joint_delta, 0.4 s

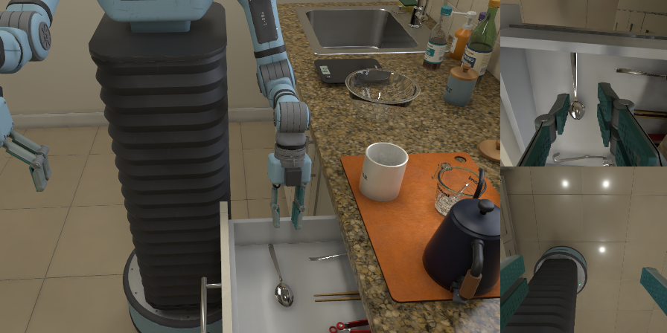R joints 70 0 46 0 -115 0, 554 -213 358, 0 0 -100, 0 -100 0, 120. L joints 12 13 93 14 -90 5, 424 274 127, 25 -2 -97, -7 100 -4, 32. Torso joints 487. Camera 1135 143 829, -79 6 -61, 7 100 1

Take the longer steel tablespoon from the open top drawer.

R502500496501501500500 L626433200420583466500
